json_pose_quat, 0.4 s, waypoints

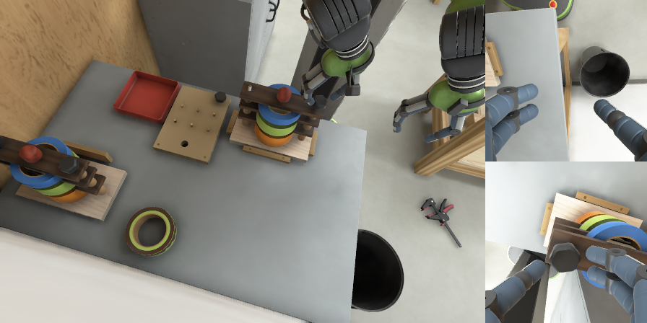R 370 93 1032, 0 -8 -100, 66 -75 6, 41, tips 0 -30 146, 12 29 146, -12 29 146. L 305 309 1010, 11 -3 -99, -18 98 -5, 57, tips 0 38 146, 12 -37 146, -12 -36 146. Base. Camera 820 149 1521, -38 -20 -91, -58 82 6
{"right": {"position": [0.370, 0.093, 1.032], "rotation": [0.036, 0.934, 0.355, -0.012], "gripper": 0.041, "thumb": [0.000, -0.030, 0.146], "index": [0.012, 0.029, 0.146], "middle": [-0.012, 0.029, 0.146]}, "left": {"position": [0.305, 0.309, 1.010], "rotation": [0.052, -0.093, 0.994, -0.022], "gripper": 0.057, "thumb": [0.000, 0.038, 0.146], "index": [0.012, -0.037, 0.146], "middle": [-0.012, -0.036, 0.146]}, "base": [0.000, 0.000, 0.000]}

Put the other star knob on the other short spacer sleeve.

{"right": {"position": [0.381, 0.012, 1.055], "rotation": [0.030, 0.934, 0.355, -0.010], "gripper": 0.042, "middle": [-0.012, 0.030, 0.146]}, "left": {"rotation": [0.053, -0.090, 0.994, -0.022], "gripper": 0.056, "thumb": [0.000, 0.037, 0.145]}, "base": [0.000, 0.001, 0.000]}
